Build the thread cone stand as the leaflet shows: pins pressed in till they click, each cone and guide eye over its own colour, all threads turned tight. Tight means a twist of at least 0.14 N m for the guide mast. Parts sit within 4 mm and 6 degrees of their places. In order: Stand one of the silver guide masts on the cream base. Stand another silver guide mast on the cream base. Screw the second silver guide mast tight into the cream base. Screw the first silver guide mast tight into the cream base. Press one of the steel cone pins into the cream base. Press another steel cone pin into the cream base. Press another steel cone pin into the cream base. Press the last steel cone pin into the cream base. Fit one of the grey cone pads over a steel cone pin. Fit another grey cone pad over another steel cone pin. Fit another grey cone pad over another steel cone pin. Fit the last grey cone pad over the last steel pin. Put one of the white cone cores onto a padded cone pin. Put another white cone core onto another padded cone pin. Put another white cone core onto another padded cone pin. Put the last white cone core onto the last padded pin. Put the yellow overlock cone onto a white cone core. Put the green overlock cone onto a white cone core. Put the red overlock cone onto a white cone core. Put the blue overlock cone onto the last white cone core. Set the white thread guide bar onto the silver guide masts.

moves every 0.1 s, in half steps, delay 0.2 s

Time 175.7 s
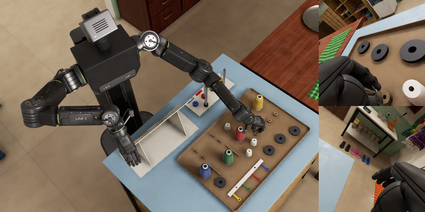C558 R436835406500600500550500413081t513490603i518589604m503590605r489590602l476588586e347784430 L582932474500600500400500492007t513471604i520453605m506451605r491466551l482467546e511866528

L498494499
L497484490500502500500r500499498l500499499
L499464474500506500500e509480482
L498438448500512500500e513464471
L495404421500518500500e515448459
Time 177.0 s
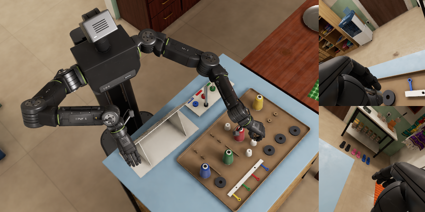C558 R436835406500600500550500413081t513490603i518589604m503590605r489590602l476588586e347784430 L564882439501600499406502534006t513471604i520453605m505451605r492465547l481465543e522836522

Re503500499 L372480560502532505500e521434571
L379500575501526504500e513446575
L388512585501522504500e510460576
L399520589502518505500e506470570
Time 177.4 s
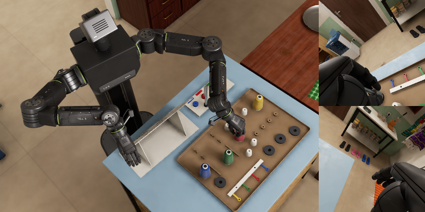C558 R436835406500600500550500413081t513490603i518589604m503590605r489590602l476588586e347784430 L541873444502600499416502554006t513471604i519453605m505452606r492464547l481465542e526823535

L412520585503514503500e503476561
L426520575501510503500e500482547
L439516561501508503500e500488540
L456512544e499496525
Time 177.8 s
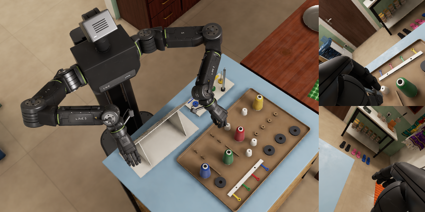C558 R436835406500600500550500413081t513490603i518589604m503590605r489590602l476588586e347784430 L526876457501600500421501561006t513471604i519453605m505452606r492464547l481465542e526819545

L473508526e500496513
L487502512
Lt499491497i500504498m500505497
hold
